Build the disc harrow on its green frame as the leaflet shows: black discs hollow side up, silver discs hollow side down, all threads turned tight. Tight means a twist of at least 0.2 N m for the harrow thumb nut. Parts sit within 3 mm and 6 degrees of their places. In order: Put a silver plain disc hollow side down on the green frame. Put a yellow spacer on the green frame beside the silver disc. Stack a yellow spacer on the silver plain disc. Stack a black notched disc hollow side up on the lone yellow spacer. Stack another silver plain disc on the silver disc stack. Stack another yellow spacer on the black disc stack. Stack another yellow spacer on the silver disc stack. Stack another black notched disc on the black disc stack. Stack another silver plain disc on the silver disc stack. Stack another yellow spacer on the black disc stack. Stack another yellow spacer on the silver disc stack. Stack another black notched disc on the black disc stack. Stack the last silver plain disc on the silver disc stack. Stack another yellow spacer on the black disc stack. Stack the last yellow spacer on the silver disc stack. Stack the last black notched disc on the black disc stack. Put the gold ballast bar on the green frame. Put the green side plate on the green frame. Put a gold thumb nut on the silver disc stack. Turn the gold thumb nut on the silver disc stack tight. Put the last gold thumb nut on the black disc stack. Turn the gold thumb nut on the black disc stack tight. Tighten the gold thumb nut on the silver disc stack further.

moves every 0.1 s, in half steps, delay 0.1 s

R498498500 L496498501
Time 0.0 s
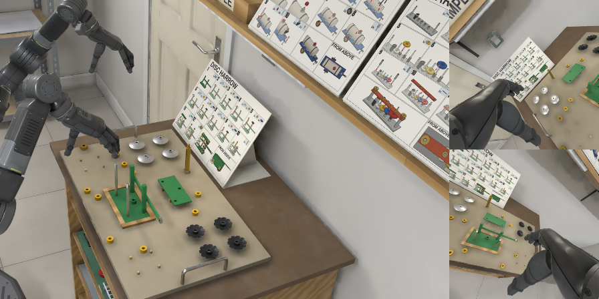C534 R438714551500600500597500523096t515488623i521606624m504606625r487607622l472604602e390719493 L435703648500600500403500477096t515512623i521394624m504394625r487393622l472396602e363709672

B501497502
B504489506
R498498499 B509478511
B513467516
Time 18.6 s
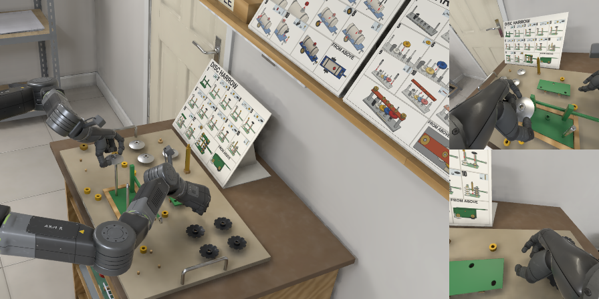C534 R508776578498591542600500505017t515524624i515569625m506543574r490540566l479539560e463729480 L447751592539591484462500407029t515482607i516421608m506455563r490457556l478458551e382726643

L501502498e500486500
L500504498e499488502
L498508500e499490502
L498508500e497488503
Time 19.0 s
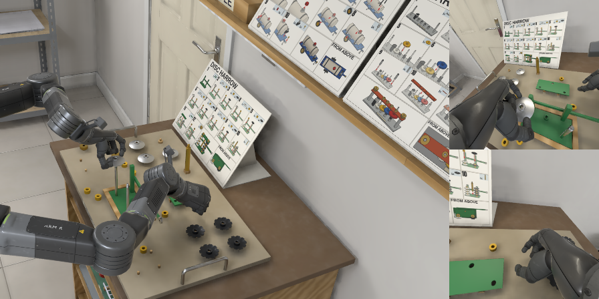C534 R508776578498591542600500505017t515524624i515569625m506543574r490540566l479539560e463729480 L448752591539591484462500407029t515482607i516421608m506455563r490457556l478458551e382723643

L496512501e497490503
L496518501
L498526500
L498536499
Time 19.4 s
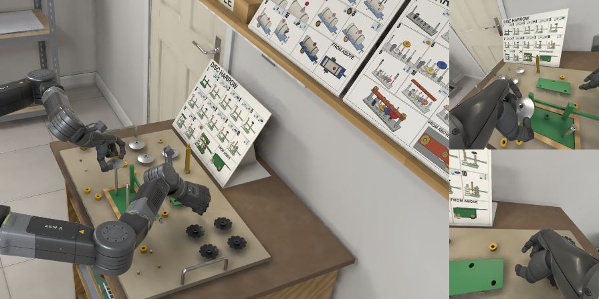C534 R508776578498591542600500505017t515524624i515569625m506543574r490540566l479539560e463729480 L448755592539591484462500407029t515482607i516421608m506455563r490457556l478458551e381722644

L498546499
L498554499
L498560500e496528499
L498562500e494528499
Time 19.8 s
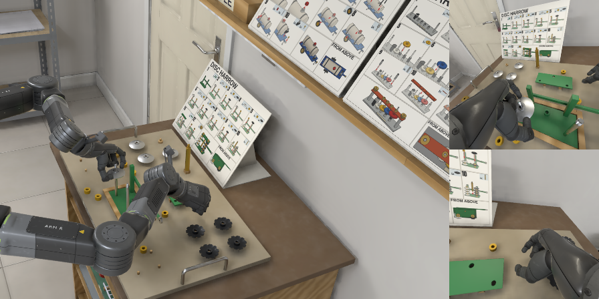C534 R508776578498591542600500505017t515524624i515569625m506543574r490540566l479539560e463729480 L448765592539591484462500407029t515482607i516421608m506455563r490457556l478458551e381728644

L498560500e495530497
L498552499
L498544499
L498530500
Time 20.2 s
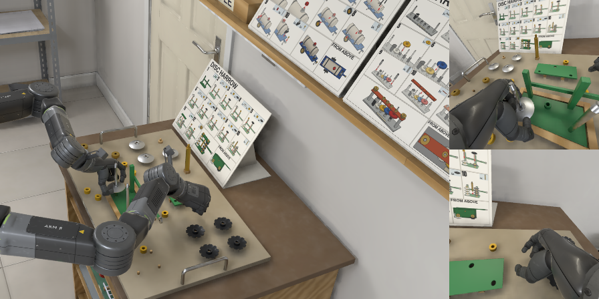C534 R508776578498591542600500505017t515524624i515569625m506543574r490540566l479539560e463729480 L448779592539591484462500407029t515482607i516421608m506455563r490457556l478458551e380734643

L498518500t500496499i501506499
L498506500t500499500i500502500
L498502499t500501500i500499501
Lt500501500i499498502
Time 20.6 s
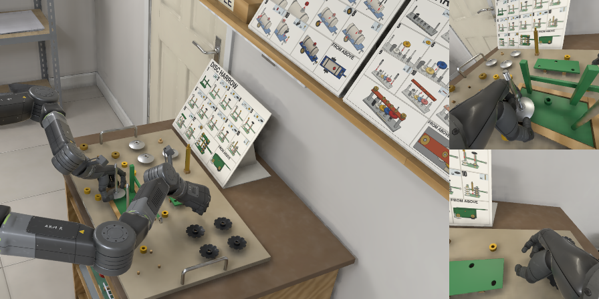C534 R508776578498591542600500505017t515524624i515569625m506543574r490540566l479539560e463729480 L448784592539591484462500407029t515483607i516422608m506455563r490457556l478458551e379737643

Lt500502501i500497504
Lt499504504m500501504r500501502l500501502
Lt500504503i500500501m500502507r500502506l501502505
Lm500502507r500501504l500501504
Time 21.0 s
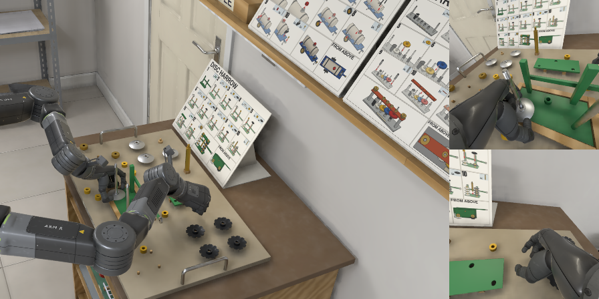C534 R508776578498591542600500505017t515524624i515569625m506543574r490540566l479539560e463729480 L448784592539591484462500407033t515485609i516418612m506456564r490457556l478459551e379737643

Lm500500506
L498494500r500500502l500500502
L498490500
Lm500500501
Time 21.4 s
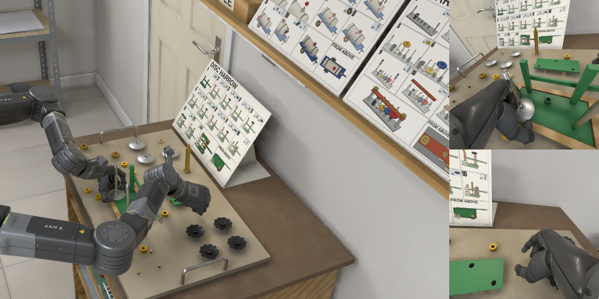C534 R508776578498591542600500505017t515524624i515569625m506543574r490540566l479539560e463729480 L448784592539591484462500407034t515487610i515419612m506457572r490458561l478460556e379737643

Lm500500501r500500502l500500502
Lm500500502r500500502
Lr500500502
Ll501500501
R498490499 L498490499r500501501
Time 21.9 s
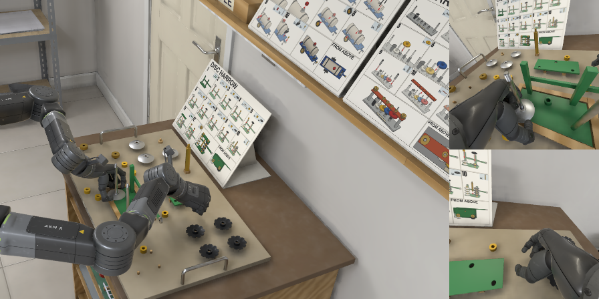C534 R508776578498591542600500505017t515524624i515569625m506543574r490540566l479539560e463729480 L448783592539591484462500407034t515487610i515419612m506457574r490459564l478460558e379737643

R498480500 L498482499r500501501
R497470503500506500500 L492474500l500501501
R496468509500512500500 L481468505500502500500r500501501e492478510
R496470524500522500500 L457464509500504500500r500500501e477476522
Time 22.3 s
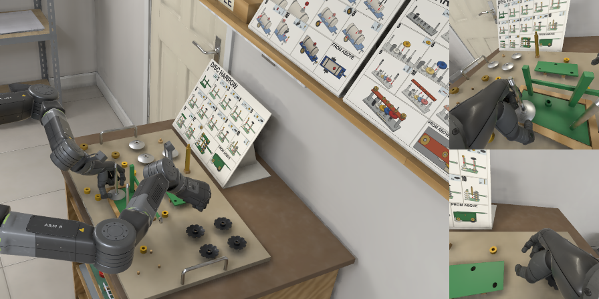C534 R508772579500590543600500502017t515524624i515569625m506543574r490540566l479539560e463727480 L447779592539591484462500408034t515487610i515419612m506457574r490460565l479461559e379736643

R496472536500530500500 L434464510500506500500t501497497i501502496e462480530
R496480544500534500500 L422474511500508500500t501492496i501508496e452488532
R496488544500536500500 L422488509500508500500t501493499i500501500e450494531
R498494542500538498500 L434506506500506500500t500498499i500502499m500500499r500500499l501499499
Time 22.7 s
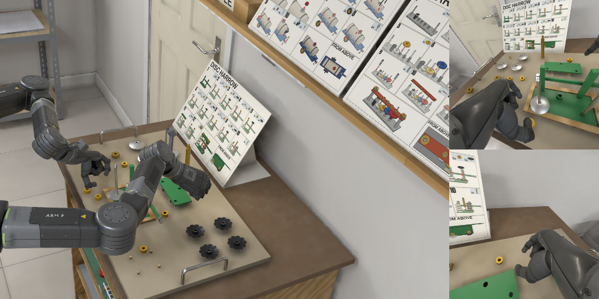C534 R508767585507590542599500483017t515524624i515569625m506543574r490540566l479539560e462725492 L435773594539590482458500409030t516484608i516422608m506457574r490460566l478461560e372731649

R498498542500538498500 L447518503500506500500t500499499i500503499m500499500r500500499l501500500
R499504539500534500500 L467526500t501497499i501506499r500501500
R499508537500532500500 L484528500500502502500i501505500m500500501r500500501
R497514532500528498500 L496522499t501497500i501504500
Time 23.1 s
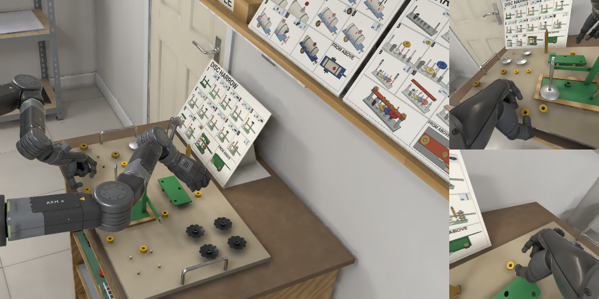C534 R509767595518590539590500457017t515524624i515569625m506543574r490540566l479539560e458724510 L423776595538590481455500411024t516480607i516427608m506456574r490460566l479461560e364734653

R498518525500524498500 L500512498i500502500
R499522515500518500500 L497506497
R498524507500512500500 L499502496t500501499i500501499m500500499
R499520502 Lt500498499i501504499m500500498r500500498l500499499
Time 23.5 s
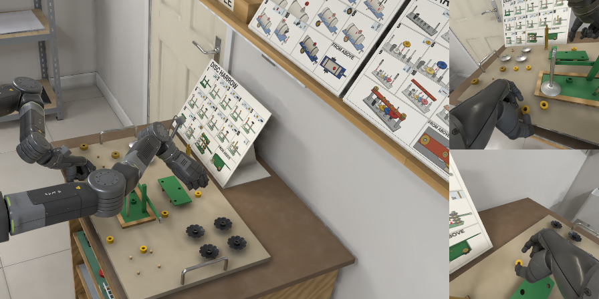C534 R509773601525591534580500440017t515524624i515569625m506543574r490540566l479539560e451726524 L423780595537591481454500411019t517477607i517430608m506456575r490460567l479461560e363736653

R500514498 L500498498t499500500i500501500m500500499r500500499
R500506498 Lt500497500i500502500m500500499r500500499l500500499
R500502498 Lt500500501i499498500m500500501r500500501l500500501
hold
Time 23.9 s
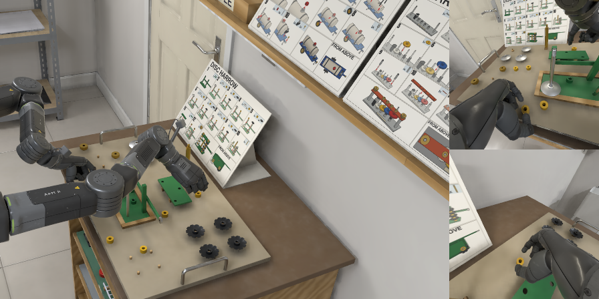C534 R509776601526591534580499440017t515524624i515569625m506543574r490540566l479539560e450728526 L423781595538591481454500411016t517475606i517433607m506456573r490460565l479461559e363736653

Lt500501500
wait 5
L501498496
hold
hold
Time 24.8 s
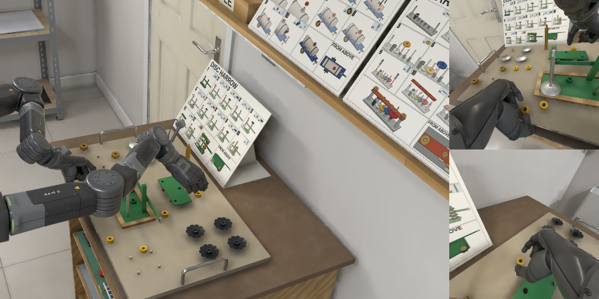C534 R509776601526591534580499440017t515524624i515569625m506543574r490540566l479539560e450728526 L423781595538591481454500411018t517476606i517431607m506456574r490460566l479461560e363736653

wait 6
R499504496
R501514494
R501522494
R501524496
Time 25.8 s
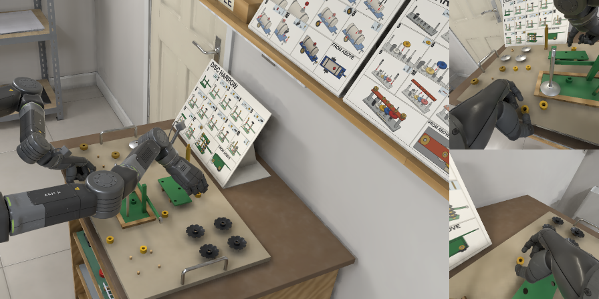C534 R509778601526591534580499440017t515524624i515569625m506543574r490540566l479539560e450729526 L423781595538591481454500411018t517476606i517431607m506456574r490460566l479461560e363736653

R499520496
R500512498
hold
hold
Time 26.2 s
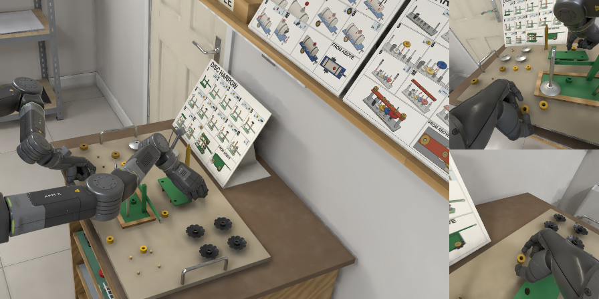C534 R509782601526590534580499440017t515524624i515569625m506543574r490540566l479539560e449731526 L423781595538591481454500411018t517476606i517431607m506456574r490460566l479461560e363736653

hold
R499498496t500505500i500497500
hold
Rt500505500i500497500
Rt500504500i500497500
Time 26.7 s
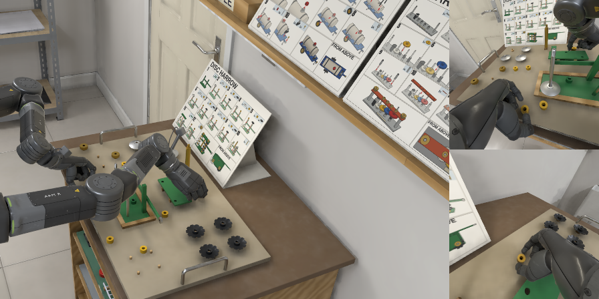C534 R509782601526591534580499440012t515529624i516567625m506543574r490540566l479539560e449731526 L423781595538591481454500411018t517476606i517431607m506456574r490460566l479461560e363736653

Rt500504500i500497500
Ri500497500
Rt500504500i500497500
Rt500504500i500496500
Rt500501499i500499499
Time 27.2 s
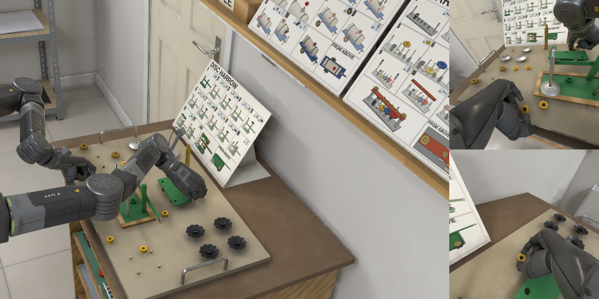C534 R509782601526591534580499440006t515533625i516564625m506543574r490540566l479539560e449731526 L423781595538591481454500411018t517476606i517431607m506456574r490460566l479461560e363736653

Rt500505498i500495498m500500499r500500498l500501498
Rt501509497i501491497m500500497r500500497l500500497
Rt501510497i501490498
Rm500500497r500500497l501500497
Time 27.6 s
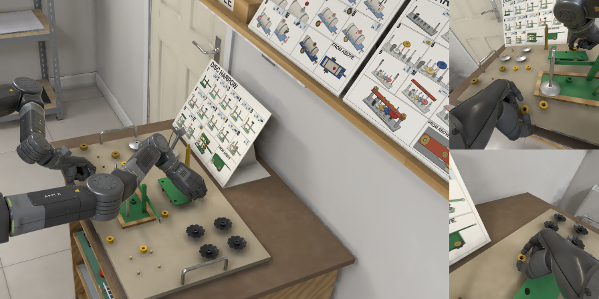C534 R509782601526591534580499440005t515534624i516563625m506544572r490540564l479539558e449731526 L423781595538591481454500411018t517476606i517431607m506456574r490460566l479461560e363736653

Rt501510497m500500497r500500497
Ri501491497m500500497l501501498
Rm500500497r500500497l500500498
hold
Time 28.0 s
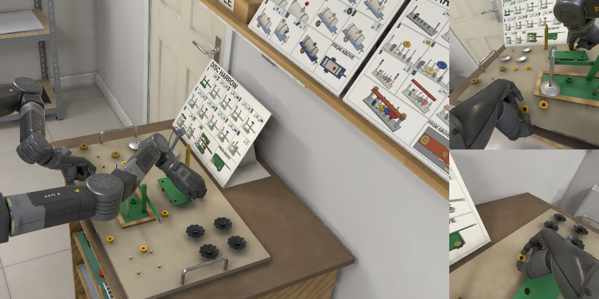C534 R509782601526591534580499440004t515534624i515563625m506544569r491540561l479539555e449731526 L423781595538591481454500411018t517476606i517431607m506456574r490460566l479461560e363736653

R499492496m500500497r500500497l500500498 L500492498
R497486497 L500484498
R497476495m500500497r499501498l500501498 L499476502e499480504
R492468494 L499468511500498500500
